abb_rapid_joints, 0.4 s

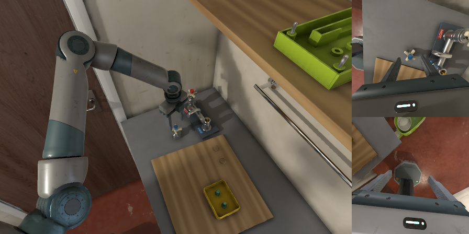R joints 109 14 -72 123 -62 98 -66, 362 3 328, 0 0 -100, 0 -100 0, 128. L joints 38 127 -78 106 114 -54 132, 170 753 118, 0 0 -100, 36 93 0, 66. Torso joints 682. Camera 431 201 956, -26 55 -79, 93 36 -5
T_ROB_R: MoveAbsJ [109.1,14.3,-71.9,122.9,-61.8,98.0,-66.4], vmax, fine, tool0;
T_ROB_R: g_MoveTo 128.0;
T_ROB_L: MoveAbsJ [38.5,127.5,-77.9,105.5,114.1,-53.7,132.4], vmax, fine, tool0;
T_ROB_L: g_MoveTo 66.5;
Set_torso [682.1];

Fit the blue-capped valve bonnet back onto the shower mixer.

T_ROB_L: MoveAbsJ [38.0,122.9,-83.1,104.8,111.0,-47.3,134.4], vmax, fine, tool0;
